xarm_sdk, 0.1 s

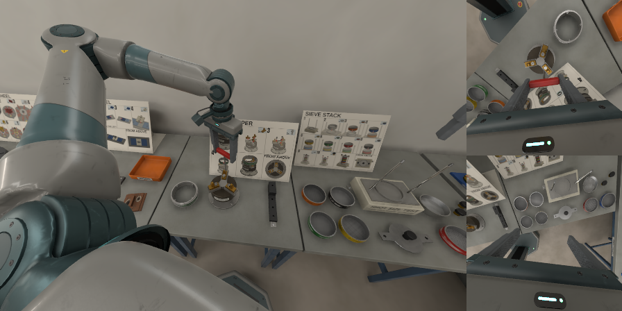R 583 -295 474, 0 0 -100, 0 -100 0, 128. L 474 277 252, 1 0 -100, 17 99 0, 74. Base. Camera 125 40 682, 60 34 -72, 49 -87 0
right.set_servo_cartesian([582.6, -294.7, 473.8, -179.9, -0.1, 0.0])
right.set_gripper_position(850)
left.set_servo_cartesian([473.6, 276.6, 252.0, 180.0, 0.4, 170.4])
left.set_gripper_position(490)
base.move(0.0, 0.0, 0.0)

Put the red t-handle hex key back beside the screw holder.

right.set_servo_cartesian([582.5, -295.2, 473.7, -179.8, -0.1, 0.0])
left.set_servo_cartesian([489.3, 247.3, 265.6, 179.9, 0.3, 202.7])
left.set_gripper_position(424)
base.move(0.0, -0.1, 0.0)
